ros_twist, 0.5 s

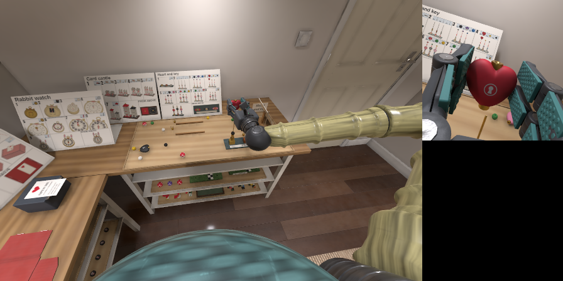R 711 -195 278, 100 9 -4, 9 -100 0, 52. Base. Head -7 45. Camera 131 -11 650, 70 -9 -71, -12 -99 0

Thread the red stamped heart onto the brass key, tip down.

twist: {linear: {x: -0.002, y: -0.009, z: -0.002}, angular: {x: 0.02, y: -0.27, z: -0.10}}
gripper: {position: 0.046}
cmd_vel: {linear: {x: 0.000, y: 0.000}, angular: {z: 0.000}}
head: {pan: 0.00, tilt: 0.00}
